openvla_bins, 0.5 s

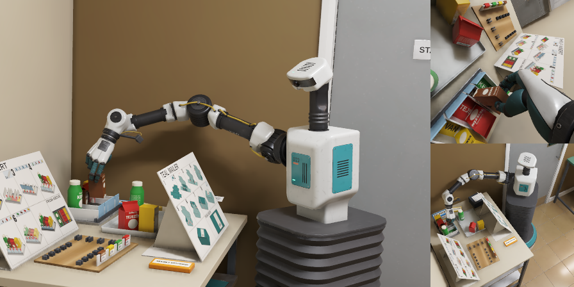R -435 121 2158, -36 85 39, -19 35 -92, 23, tips 14 28 124, 24 65 126, 6 66 125, -10 43 56, -22 41 51. Base. Camera 1470, 5 -99 -14

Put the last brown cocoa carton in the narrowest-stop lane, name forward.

122 148 130 127 133 131 21 128 128 128 128 128 128 128 128 128 128 128 128 128 128 128 128 128 128
